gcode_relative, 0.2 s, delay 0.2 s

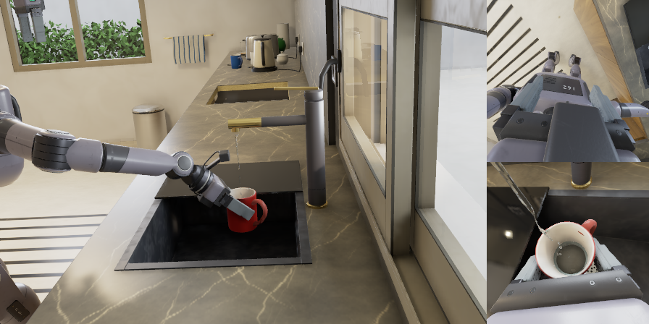R 489 -685 917, 67 -31 -67, -43 -90 -1, 82. L 280 -17 1362, 0 0 -100, 0 -100 0, 94. Camera -317 -1657 1449, 61 73 -31, 75 -66 -7

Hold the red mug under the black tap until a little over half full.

T1 G91 G1 X0.0 Y0.0 Z0.0 A0.0 B0.0 C0.0 S71.5
